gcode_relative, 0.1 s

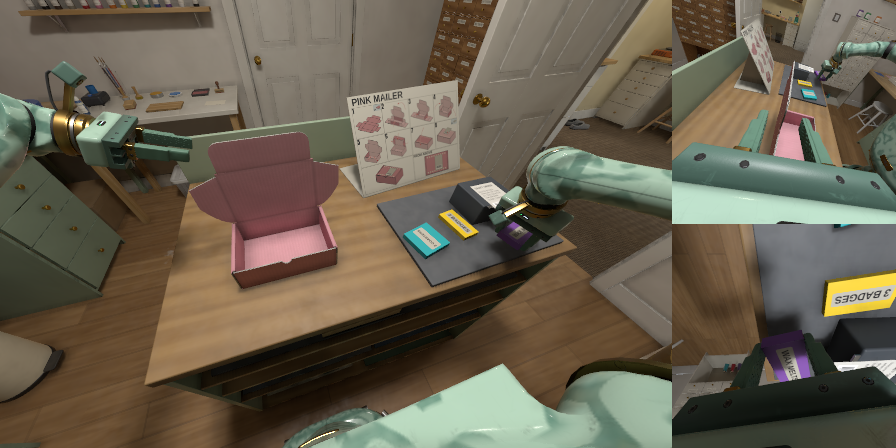R 346 -535 935, 6 -28 -96, 98 21 0, 54. L 608 126 1139, 1 -94 -34, -100 -2 3, 44. Base. Head -18 47. Camera 151 -25 1349, 65 -21 -73, -31 -95 0

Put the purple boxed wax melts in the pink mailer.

T1 G91 G1 X0.4 Y12.8 Z13.7 A0.0 B0.0 C0.0 S49.6
